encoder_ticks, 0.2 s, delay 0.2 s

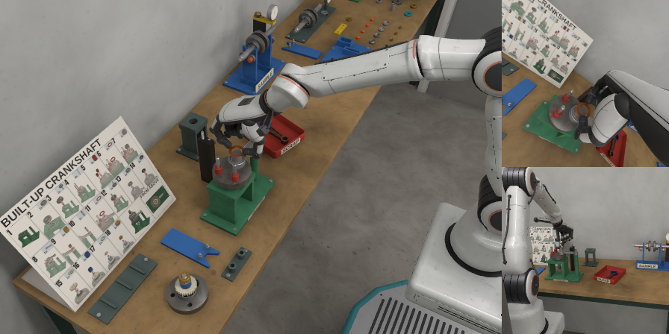R joints -8 15 103 -20 28 12, 710 83 210, 3 0 -100, 100 -2 3, 21, tips 24 37 154, 24 94 157, 9 64 88, -14 61 79, -31 59 72. Torso joints 485. Base. Camera 234 864 1111, 33 -60 -73, -87 -49 0
1962,2214,3225,1818,2364,2182,21,24,37,154,24,94,157,9,64,88,-14,61,79,-31,59,72,485,0,0,2048

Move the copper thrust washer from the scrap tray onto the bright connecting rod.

1967,2225,3225,1838,2355,2163,5,24,43,152,25,88,154,9,64,89,-14,61,79,-30,59,72,485,0,0,2048
